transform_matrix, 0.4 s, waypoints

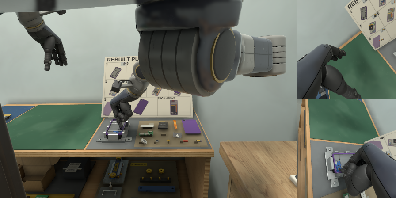R 448 -35 60, -1 0 -100, 58 81 0, 0, tips 21 44 81, 18 48 125, 6 44 74, -10 40 66, -22 39 60. L 489 190 271, 0 0 -100, -100 0 0, 96, tips 15 12 123, 21 -106 124, 4 -106 125, -13 -107 122, -28 -104 102. Base. Camera -192 -174 362, 95 6 -31, 5 -100 -3
right matrix: -0.811 0.585 -0.006 0.448 0.585 0.811 0.002 -0.035 0.006 -0.002 -1.000 0.060; gripper: 0.000; thumb: 0.021 0.044 0.081; index: 0.018 0.048 0.125; middle: 0.006 0.044 0.074; ring: -0.010 0.040 0.066; little: -0.022 0.039 0.060
left matrix: 0.000 -1.000 -0.001 0.489 -1.000 0.000 0.001 0.190 -0.001 0.001 -1.000 0.271; gripper: 0.096; thumb: 0.015 0.012 0.123; index: 0.021 -0.106 0.124; middle: 0.004 -0.106 0.125; ring: -0.013 -0.107 0.122; little: -0.028 -0.104 0.102
base: 0.000 0.000 0.000

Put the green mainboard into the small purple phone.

right matrix: -0.488 0.873 -0.007 0.452 0.873 0.488 -0.002 -0.061 0.002 -0.007 -1.000 0.059; index: 0.017 0.048 0.124; middle: 0.006 0.044 0.075
left matrix: 0.000 -1.000 -0.001 0.490 -1.000 0.000 0.002 0.190 -0.002 0.001 -1.000 0.271
